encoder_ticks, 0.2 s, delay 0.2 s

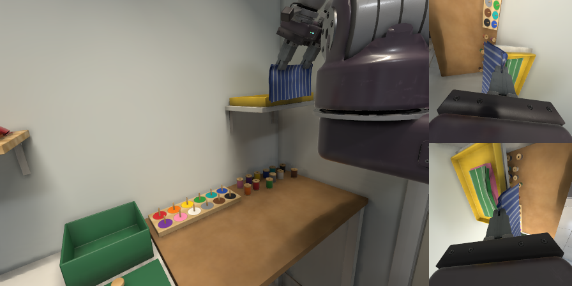R joints -6 -18 9 133 -6 26 -80, 379 -165 1318, 53 1 -85, -85 -1 -53, 2. L joints -48 -8 22 108 -35 42 -20, 375 -29 1313, 52 1 -86, 86 0 52, 3. Torso joints 889. Base. Camera -58 519 1246, 81 -52 -25, -55 -83 -7
1978,1838,2145,3558,1975,2339,1142,2,1506,1952,2300,3272,1651,2531,1825,3,889,0,0,2048

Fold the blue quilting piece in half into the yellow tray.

2095,1864,2116,3519,2112,2314,918,4,1476,2052,2226,3198,1582,2562,1881,5,890,0,0,2048
